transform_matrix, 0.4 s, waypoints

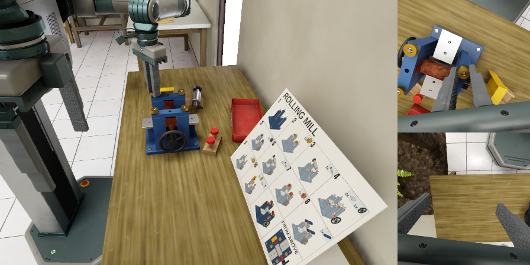R 368 -477 1139, 0 0 -100, 0 100 0, 128. L 425 -3 983, 0 0 -100, -67 75 0, 22. Base. Camera 593 -789 1424, -1 79 -62, 100 2 0
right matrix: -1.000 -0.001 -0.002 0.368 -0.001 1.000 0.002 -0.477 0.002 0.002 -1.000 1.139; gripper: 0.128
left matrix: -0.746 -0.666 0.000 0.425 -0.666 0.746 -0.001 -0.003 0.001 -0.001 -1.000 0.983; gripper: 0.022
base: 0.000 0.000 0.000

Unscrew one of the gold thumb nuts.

right matrix: -1.000 -0.001 -0.002 0.368 -0.001 1.000 0.003 -0.477 0.002 0.003 -1.000 1.139
left matrix: -0.851 -0.526 -0.002 0.426 -0.526 0.851 0.000 -0.003 0.001 0.001 -1.000 0.985; gripper: 0.037
